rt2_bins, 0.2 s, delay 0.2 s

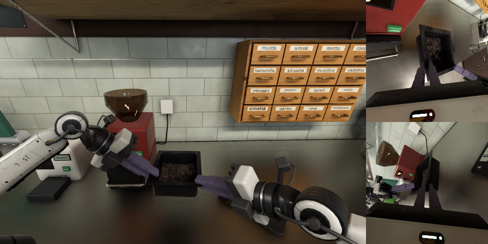R 429 264 179, 5 92 -40, 31 -39 -86, 11. L 360 405 169, 59 -32 -74, 49 -59 64, 12. Camera 138 64 509, 67 63 -38, 69 -73 0

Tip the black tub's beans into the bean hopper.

0 128 127 163 125 127 131 255 128 127 161 127 128 129 254
